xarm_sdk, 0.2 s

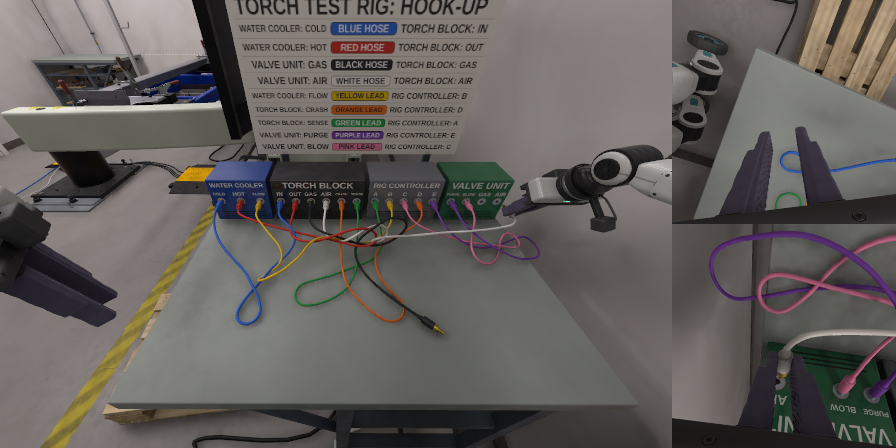R 677 -462 88, 59 2 -81, -3 100 1, 14. L 337 330 179, 11 -17 -98, 84 54 0, 27. Base. Head 1 41. Camera 155 1 487, 76 1 -65, 1 -100 0
right.set_servo_cartesian([677.3, -462.5, 87.9, 179.6, 35.9, -178.3])
right.set_gripper_position(96)
left.set_servo_cartesian([336.6, 329.5, 178.9, -180.0, 11.3, 122.7])
left.set_gripper_position(177)
base.move(0.0, 0.0, 0.0)
head.move(0.6, 40.7)

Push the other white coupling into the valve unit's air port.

right.set_servo_cartesian([698.8, -464.2, 77.3, 180.9, 36.6, -179.0])
right.set_gripper_position(2)
left.set_servo_cartesian([336.5, 329.3, 178.9, -179.9, 11.3, 122.6])
